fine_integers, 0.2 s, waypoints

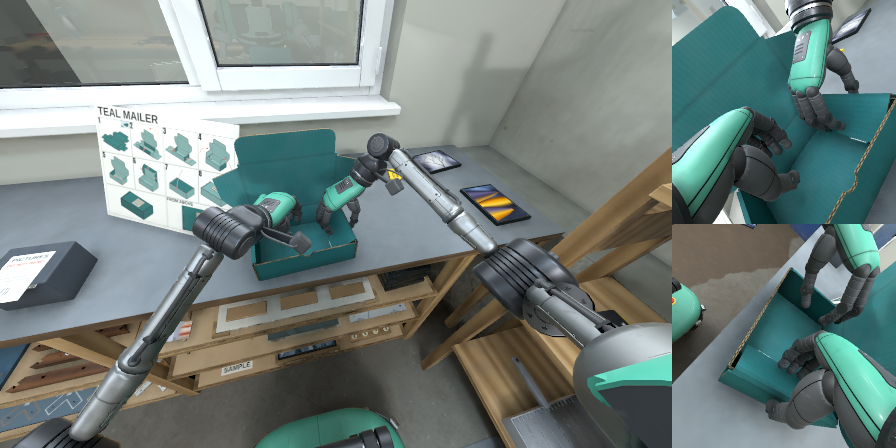R 549 -123 838, -1 -7 -100, -7 100 -7, 43, tips 15 18 124, 21 76 125, 4 77 126, -12 76 121, -27 78 109. L 535 -1 877, 32 -15 -94, -84 42 -35, 29, tips 14 -25 124, 21 -69 125, 4 -69 125, -13 -69 122, -27 -72 109. Base. Head -12 36. Camera 156 -17 1261, 68 -16 -71, -20 -98 3
54921,-12280,83825,1057,-31291,1033,4329,1508,1803,12419,2129,7572,12547,368,7692,12607,-1244,7626,12144,-2729,7764,10922,53497,-97,87730,-15347,24747,-4433,2914,1449,-2460,12446,2110,-6884,12549,390,-6865,12482,-1261,-6937,12167,-2721,-7151,10921,0,0,0,-2019,6335

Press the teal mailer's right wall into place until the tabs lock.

54942,-12367,82776,1041,-31239,3126,4201,1522,1781,12424,2129,7471,12547,368,7591,12602,-1245,7517,12142,-2722,7750,10922,52050,584,90265,-15817,24551,-4251,2960,1485,-2394,12424,2107,-6901,12518,393,-6856,12492,-1264,-6931,12170,-2727,-7202,10919,3,-5,-1,-2010,6339
